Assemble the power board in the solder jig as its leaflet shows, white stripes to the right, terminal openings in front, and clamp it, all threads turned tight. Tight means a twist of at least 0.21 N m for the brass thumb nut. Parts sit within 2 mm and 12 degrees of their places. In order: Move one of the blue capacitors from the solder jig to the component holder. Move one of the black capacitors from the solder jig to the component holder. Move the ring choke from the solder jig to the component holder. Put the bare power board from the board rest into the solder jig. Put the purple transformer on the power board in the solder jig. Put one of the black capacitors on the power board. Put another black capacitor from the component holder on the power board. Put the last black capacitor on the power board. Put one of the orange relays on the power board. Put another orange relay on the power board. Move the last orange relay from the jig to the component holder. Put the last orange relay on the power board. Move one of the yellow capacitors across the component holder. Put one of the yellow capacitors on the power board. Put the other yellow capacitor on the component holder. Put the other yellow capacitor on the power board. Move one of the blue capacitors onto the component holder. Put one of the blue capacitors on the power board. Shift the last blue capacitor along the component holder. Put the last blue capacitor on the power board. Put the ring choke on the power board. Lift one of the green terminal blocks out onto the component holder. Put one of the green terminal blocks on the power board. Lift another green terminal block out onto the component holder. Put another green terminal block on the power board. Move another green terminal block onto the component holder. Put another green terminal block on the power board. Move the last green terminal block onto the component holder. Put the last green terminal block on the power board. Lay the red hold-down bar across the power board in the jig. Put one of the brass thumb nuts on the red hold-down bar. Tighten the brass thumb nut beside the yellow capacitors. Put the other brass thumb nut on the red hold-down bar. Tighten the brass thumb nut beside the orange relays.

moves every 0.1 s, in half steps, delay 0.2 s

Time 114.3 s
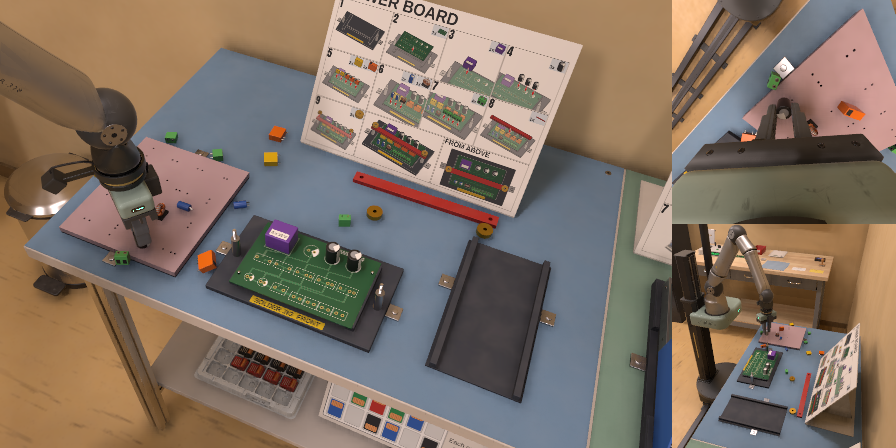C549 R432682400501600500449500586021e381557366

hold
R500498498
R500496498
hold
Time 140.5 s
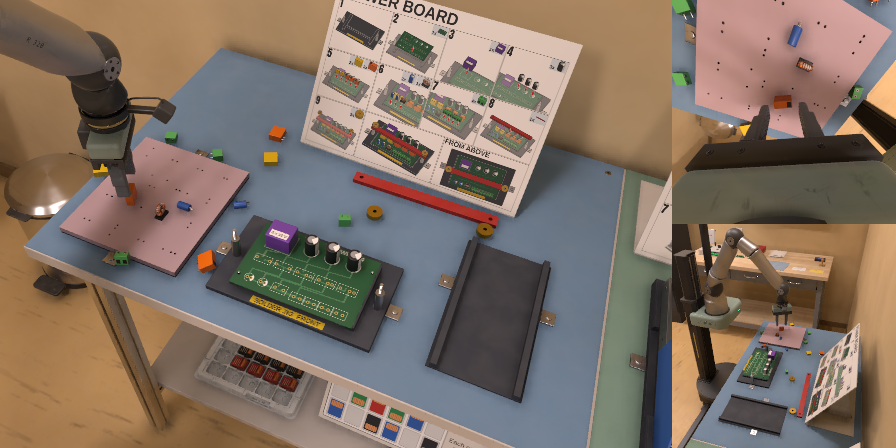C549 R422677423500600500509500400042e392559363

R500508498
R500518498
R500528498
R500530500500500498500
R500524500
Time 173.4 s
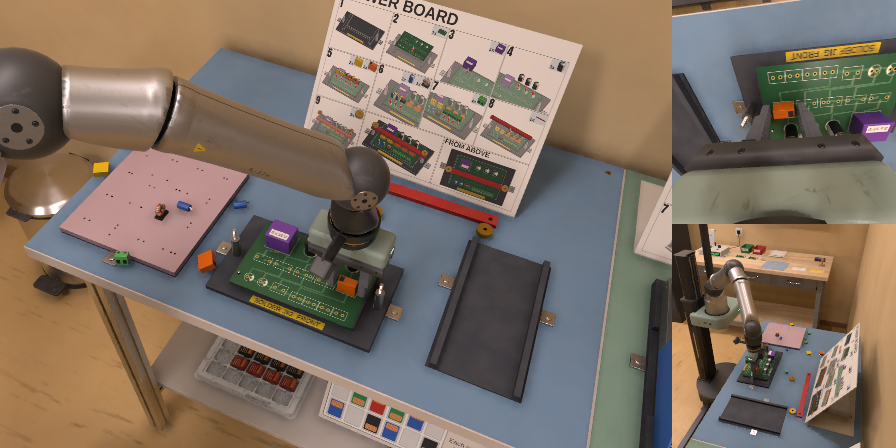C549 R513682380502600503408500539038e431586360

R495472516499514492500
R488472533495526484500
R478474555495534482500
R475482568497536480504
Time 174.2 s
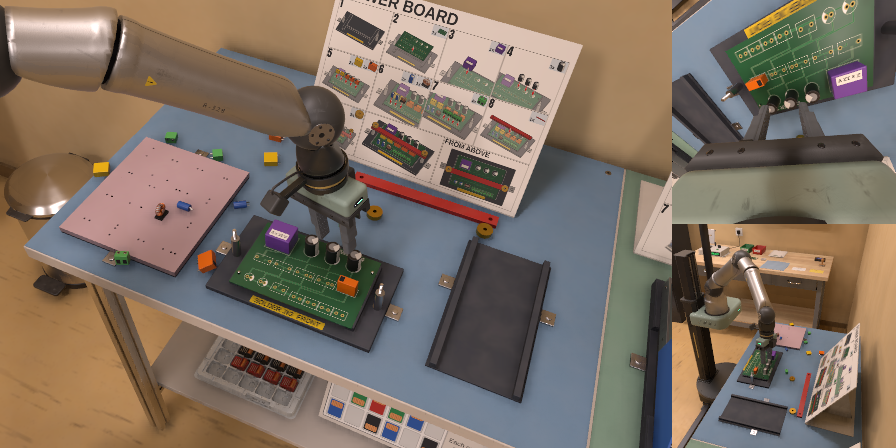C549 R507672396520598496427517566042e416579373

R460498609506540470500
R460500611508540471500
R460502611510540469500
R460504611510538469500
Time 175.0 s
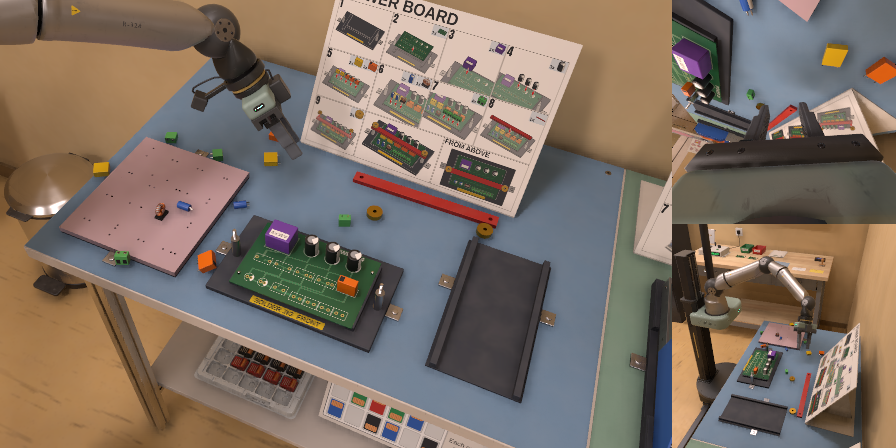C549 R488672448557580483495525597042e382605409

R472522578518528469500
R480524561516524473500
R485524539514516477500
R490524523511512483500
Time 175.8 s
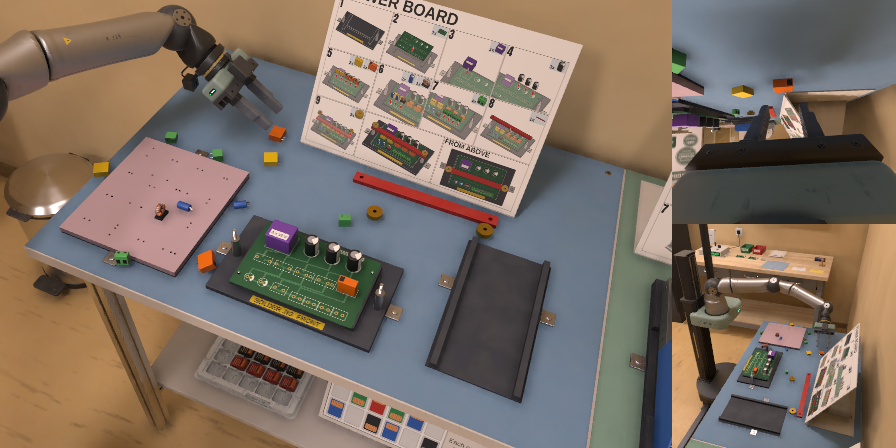C549 R479681472575561475531501595042e379632417

hold
hold
hold
R502506500
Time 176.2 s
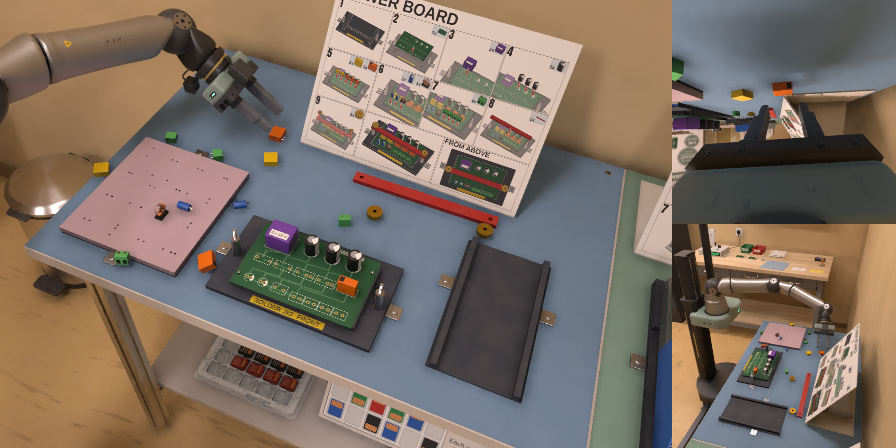C549 R479681472576561475531500595042e379632417

R502516500
R502526498
R500528500
R500522500
R500514500
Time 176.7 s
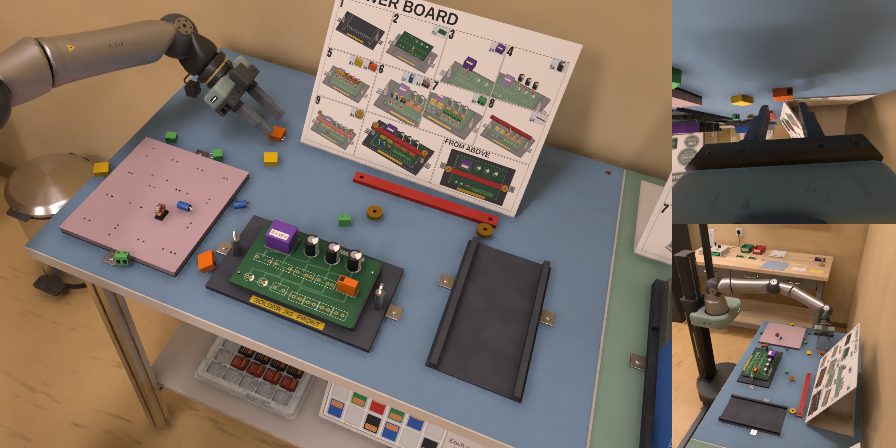C549 R479684472576561475531500595042e379634417

hold
hold
R500500500500500502460
R500500500500500502460
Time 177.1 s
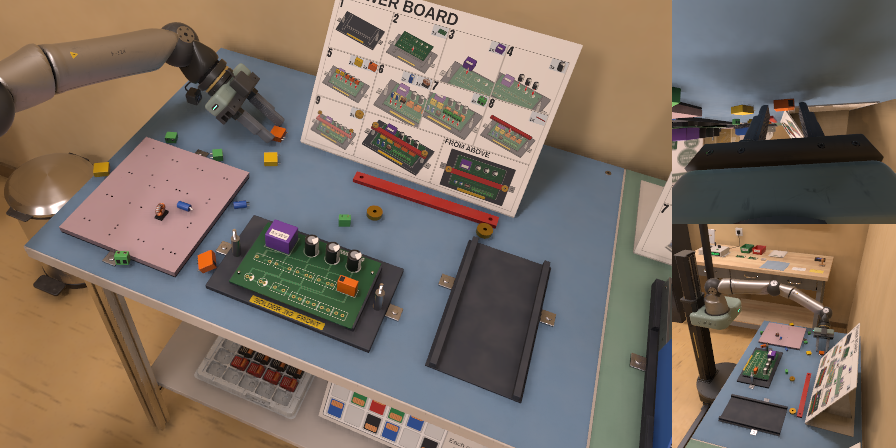C549 R479688472576561475531500595042e379636417

R500500500500500500466
hold
hold
hold
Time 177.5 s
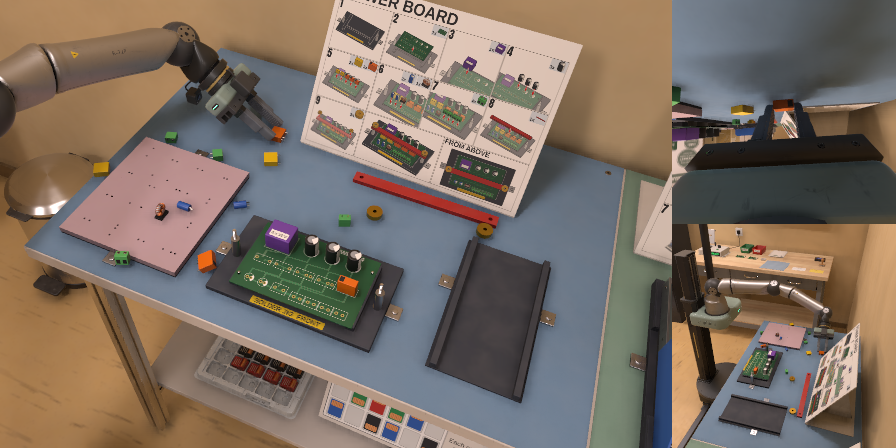C549 R479688472575561475531500595028e380636417

R500494500
R500488498498498502500
R500482496494496506500
R501474492491496511500
R505464482485492517500
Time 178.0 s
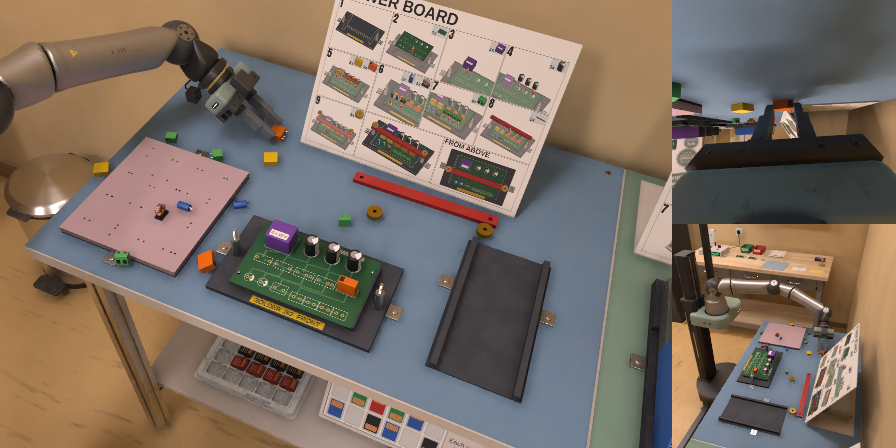C549 R479687472575561475531501595028e379635417

R508454467478488524500
R512452441471484536500
R516452419467478544500e522424480
R521458401464474550500
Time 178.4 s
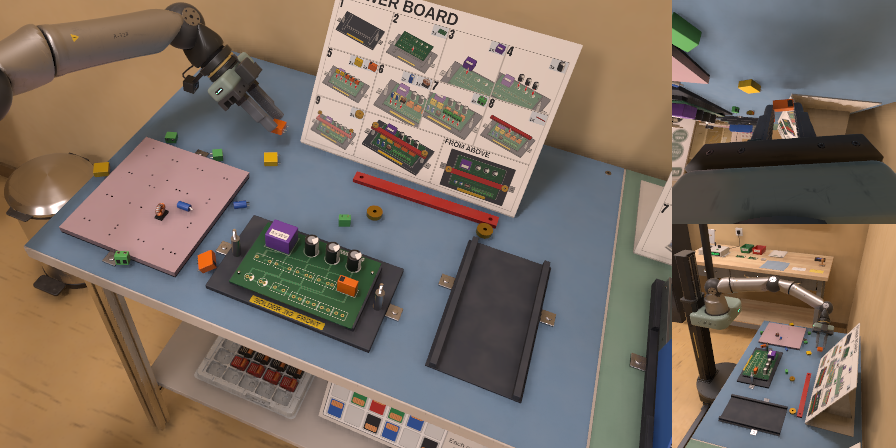C549 R481678466567569472521519596028e383622414

R522466391464472554500
R525472383466470556500
R523480383470468556500
R523488383472466558500
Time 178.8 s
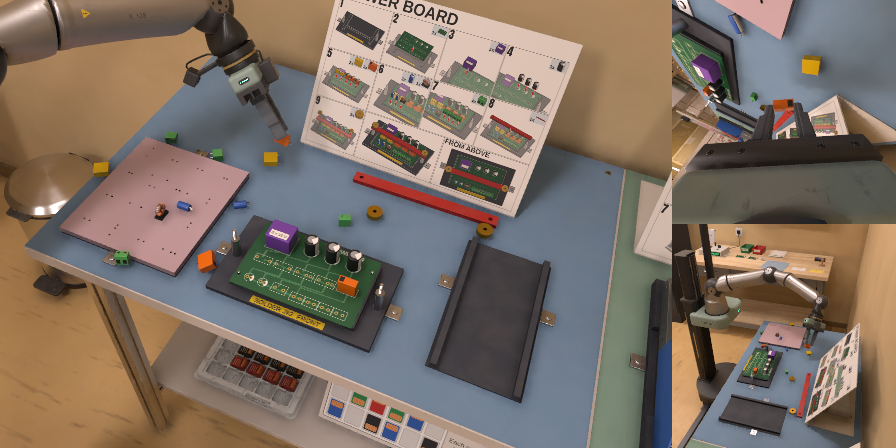C549 R485669443544582463488546588028e392606407

R525492383476466558500
R525496383480466559500
R525502383482466561500
R522508393486466561500
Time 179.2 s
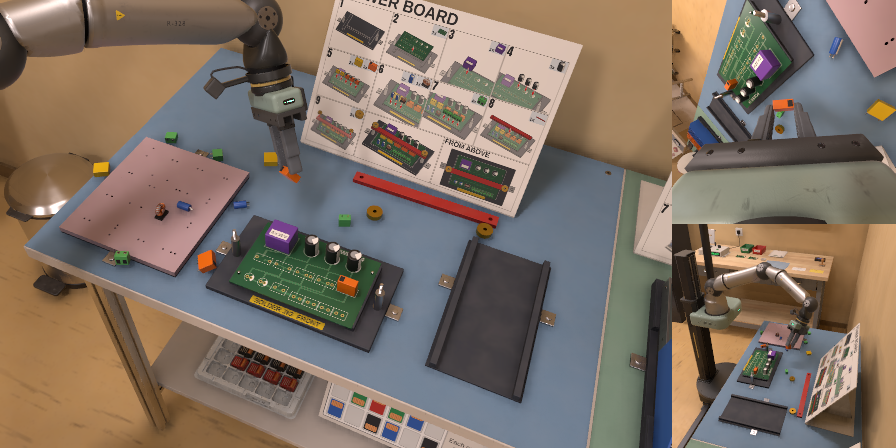C549 R490666421521587455451549572028e403600399

R519514405490468559500
R516518423492472554500
R512524441495476546500
R509532463498482534500
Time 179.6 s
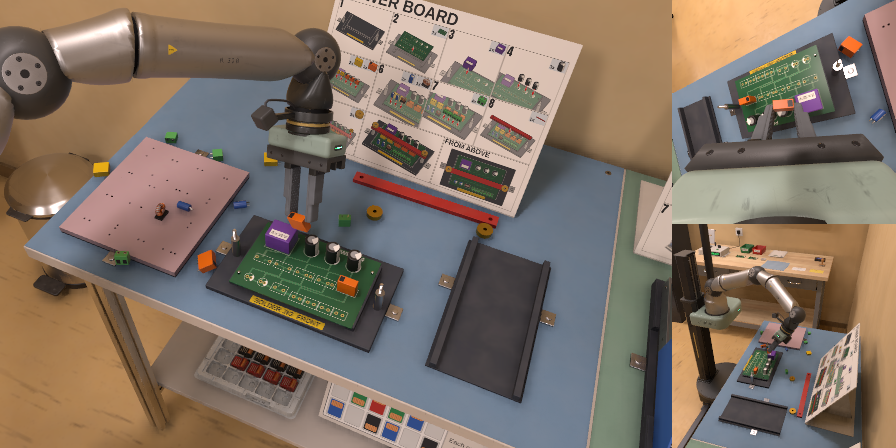C549 R495668395490584447415520548028e423603387

R503536482498490522500
R500536494499496510500
R500530498e501520508
R500522500e497514510
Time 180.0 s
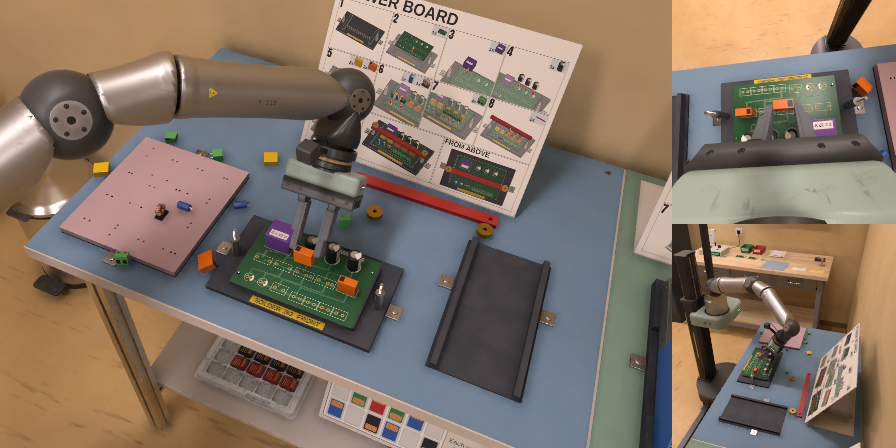C549 R497675388477579443407501538028e430612384

R500516502e500506504
hold
hold
hold
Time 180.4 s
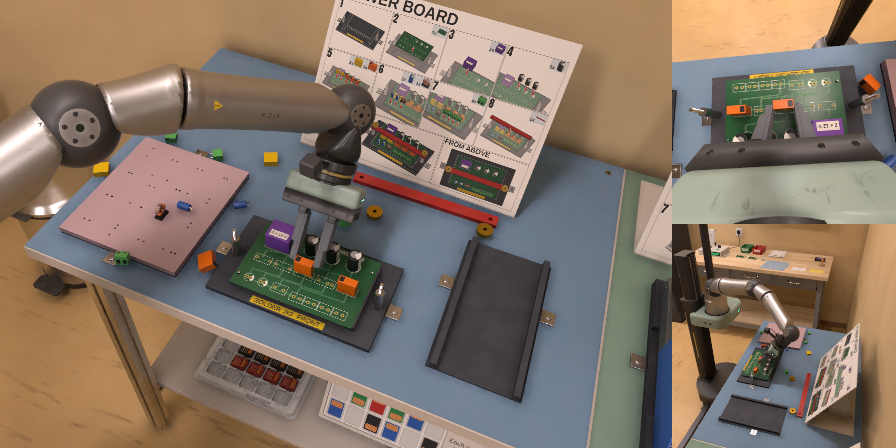C549 R497680388477579443407500538028e429613385

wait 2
R500502502498498502500
R500504502
R500506502
hold
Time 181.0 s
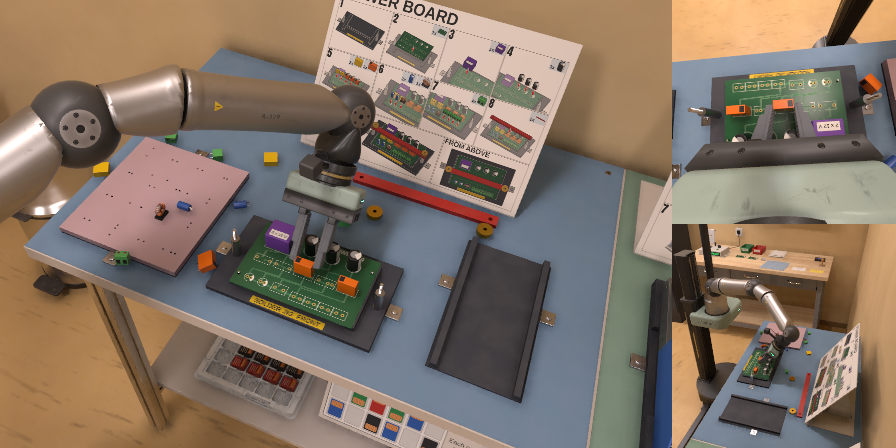C549 R496680388477579443407500537028e429614385

R500504500
R500504500
hold
hold
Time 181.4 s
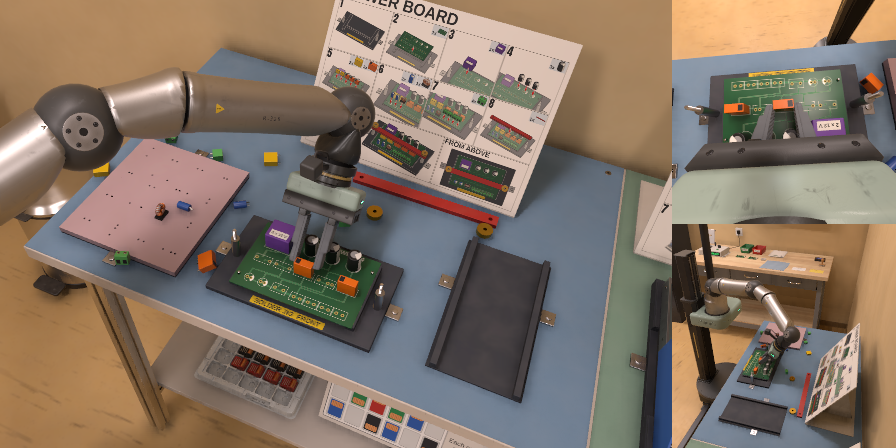C549 R496681388477579443407500537028e430615385

R500502500
R500504500
R500504500
R500504500
hold
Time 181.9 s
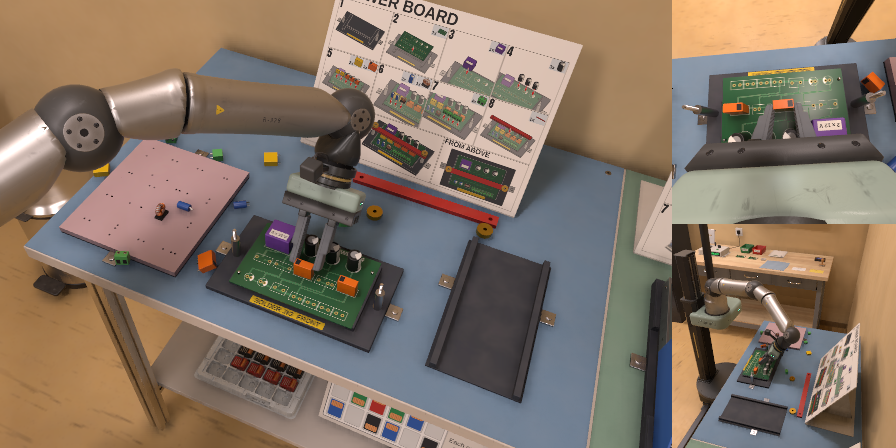C549 R496682388477579443407500537028e430615385

R500504500500500500510
R500504500500500500509
hold
hold
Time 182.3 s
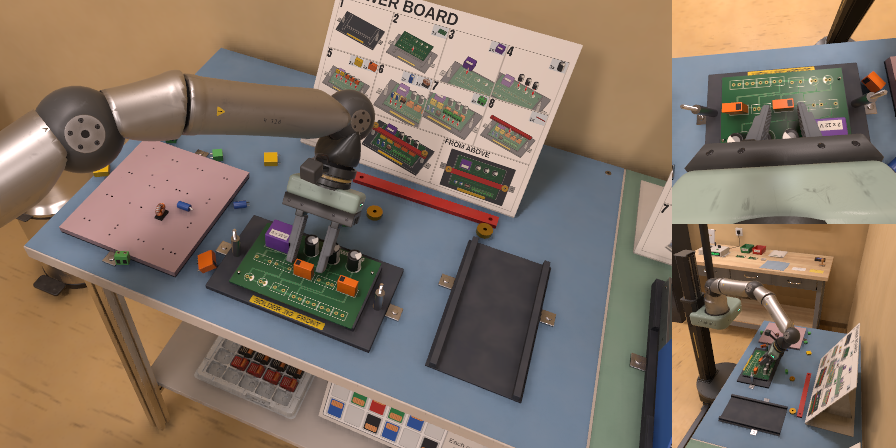C549 R496682388477578442407500537038e430616385

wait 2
R500494500
R500488500
R500480500
R500472500500498502500
R498466500506490506500
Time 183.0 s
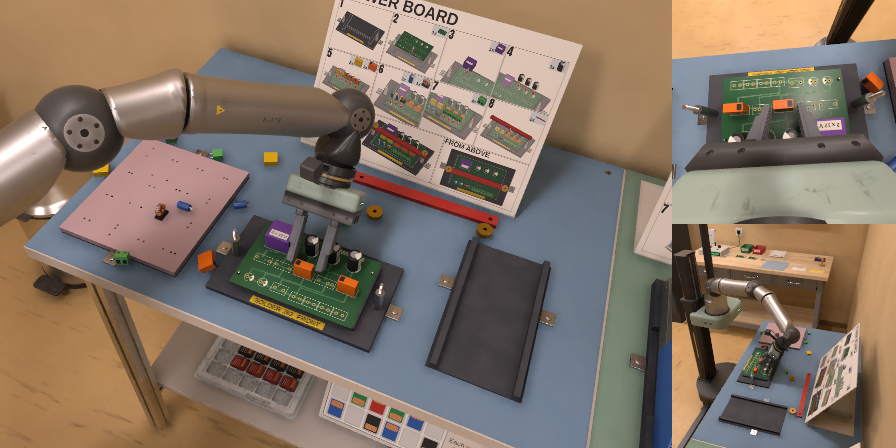C549 R496681388477579442407500537037e430614385

R492464501513480513500
R480464503522464522500
R470470504530450528500
R460478505534444529500
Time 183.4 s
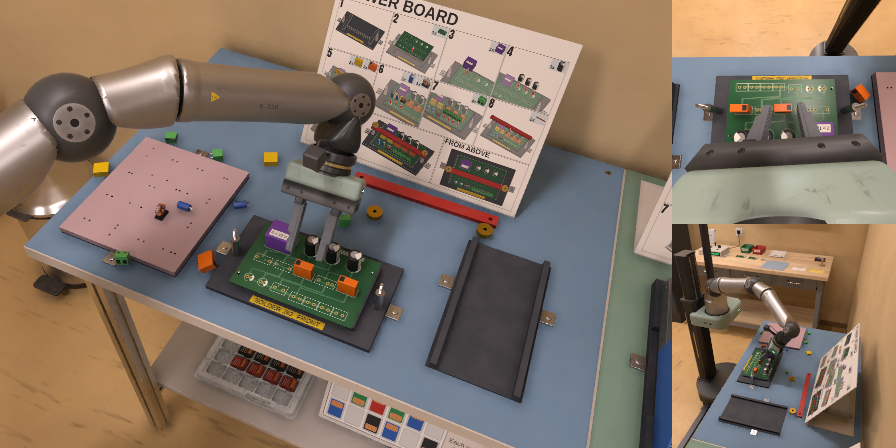C549 R496674388477580445405493529037e428609384

R455484507534440529505
R453488509532438524500
R453490509532440522500
R451492506532438522500
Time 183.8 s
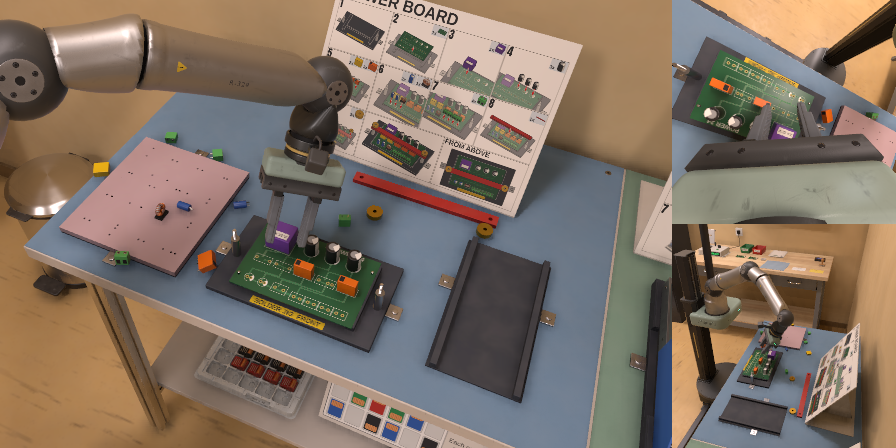C549 R486669390481589458408469477042e418586377

R451494506531436518500
R449496506531436516500e467446461
R451500508529436514500
R453502507529434510500
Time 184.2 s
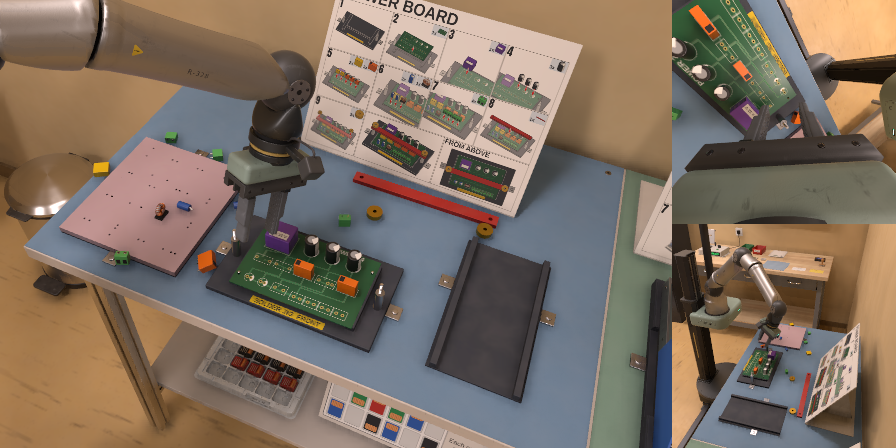C549 R477667391484594470431467435042e413575370

R453502507529434508500
R458506505528434506500
R464510505526438504500
R474510504522446504500
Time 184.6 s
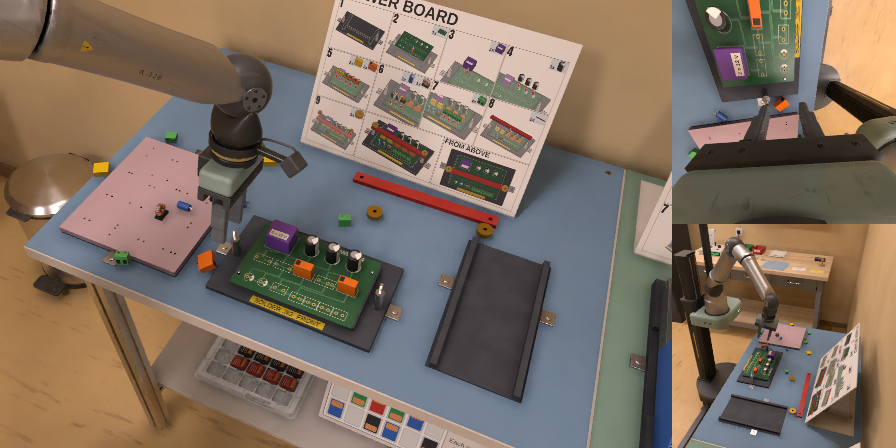C549 R465668393487598486481484403042e406563358

R484510503516456501500
R492512501510474499500
R496510500506490500500
R500506500
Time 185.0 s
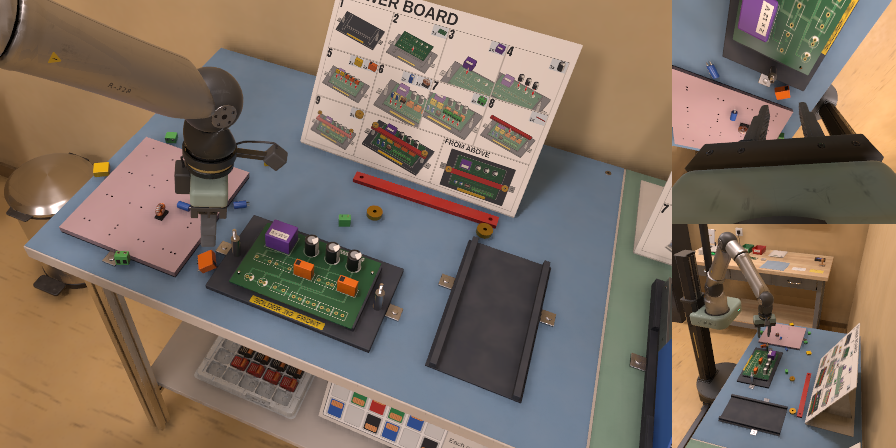C549 R460670394490599496519498402042e405560353

R502502500500500500500
hold
R500500500
hold
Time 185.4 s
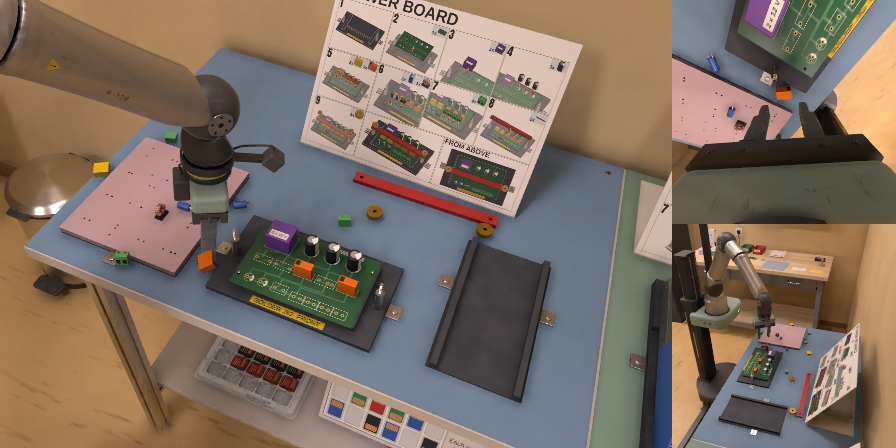C549 R459671394490599497522500402042e405560353

hold
R498506500
R496516500
R496526500
R494536500500500498500
R496544500
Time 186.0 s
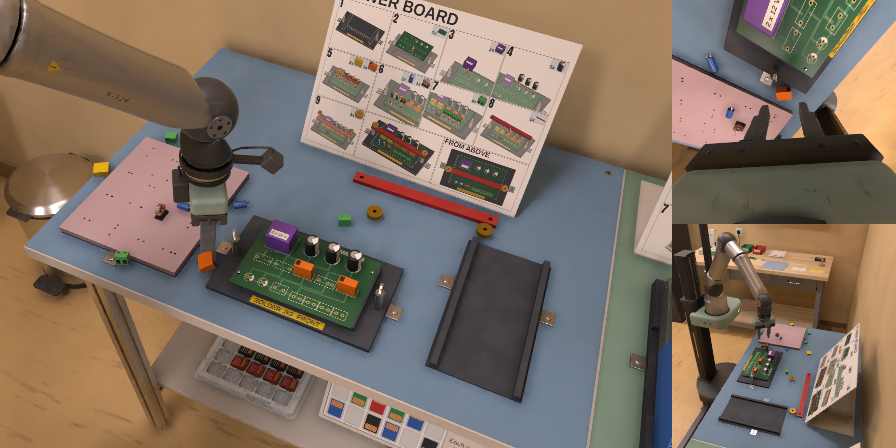C549 R459674393490599497522500402042e406561354

R498546502
R500542500
R500532500
R500520500
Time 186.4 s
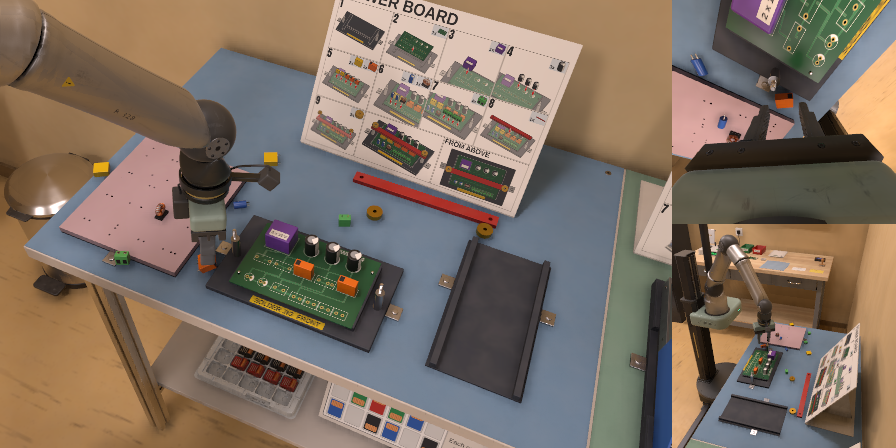C549 R458682394490599497522500402042e409564356

R500510500
hold
R500502500
R500500500502500500460
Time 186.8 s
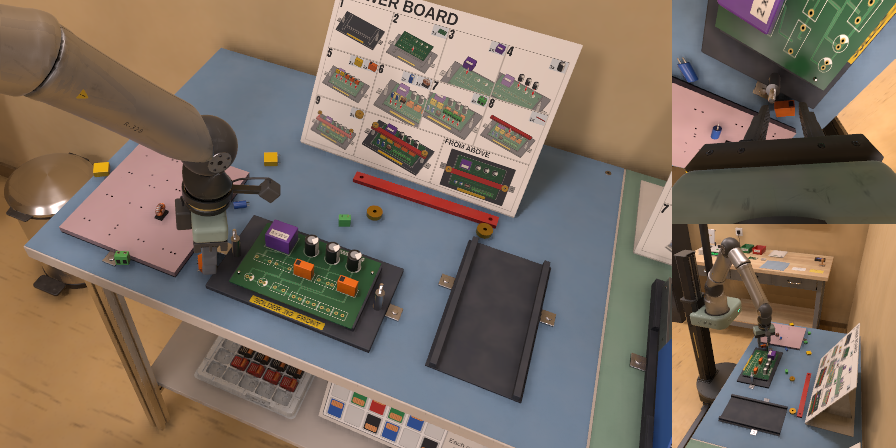C549 R458687394490600497522500402042e411566357

R500500500502500500460
R500500500500500500466
hold
hold
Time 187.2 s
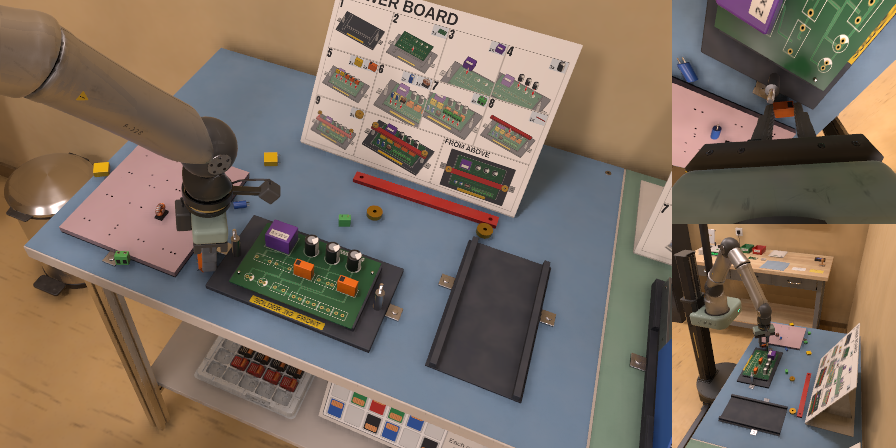C549 R458687394490600498521500402028e411566357

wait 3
R500494500
R500488500
R500478500
R500470500
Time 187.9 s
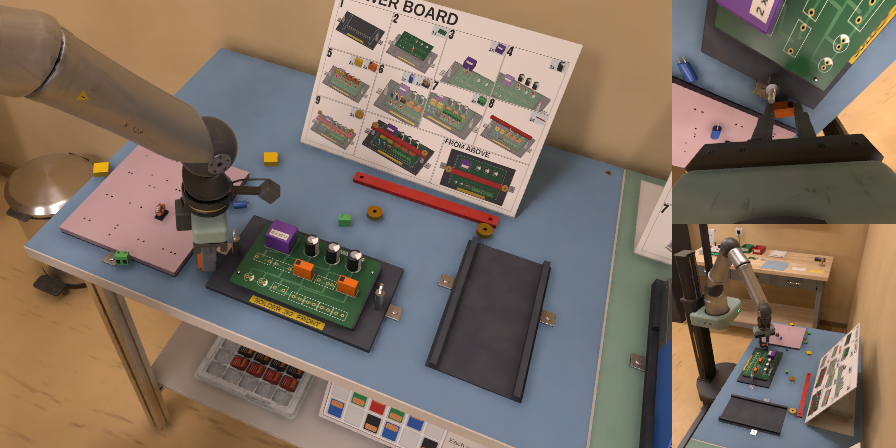C549 R458687394490600498522500402028e411566357

R500460500
R500454500
R500452500
R498452500498502498500
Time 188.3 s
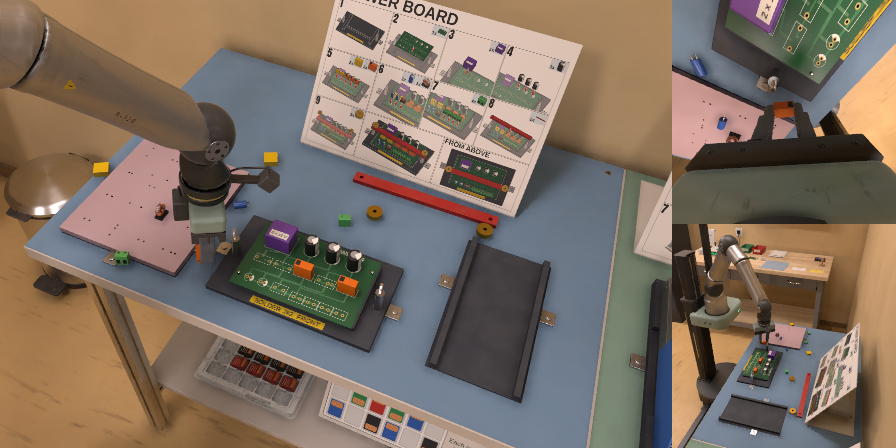C549 R458680394491600498522500402028e408563355

R492458503495506490500
R481466507492512477500
R467476512488516467500
R453486515487520461500
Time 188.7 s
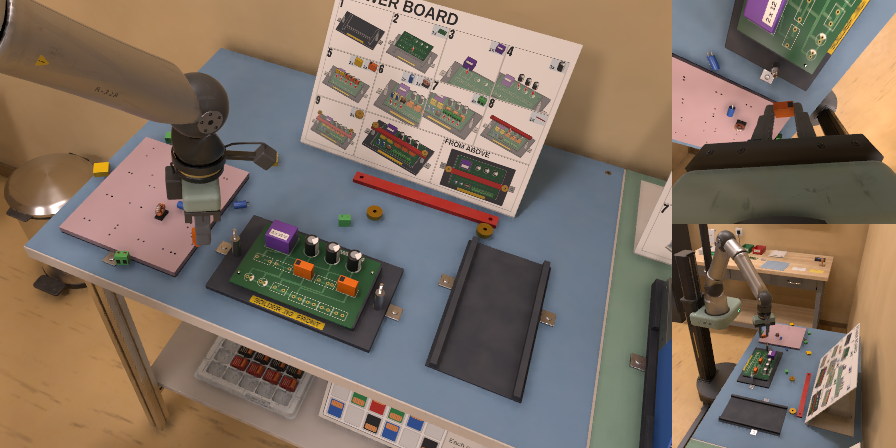C549 R457669394496600496518497402028e398557352

R447494518489520457500
R445498518491520457500
R443502518493520459500
R442506520495518460500e440500532
